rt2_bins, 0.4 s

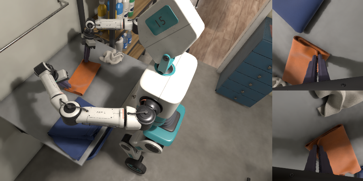R 614 -79 209, -1 36 -93, -85 50 20, 8. L 576 159 207, -10 -37 -93, 67 66 -33, 5. Base. Camera 3 602 1201, 16 -53 -83, -88 -45 12

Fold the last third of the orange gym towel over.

0 135 126 129 123 119 129 223 133 131 128 137 119 128 223 128 128 128
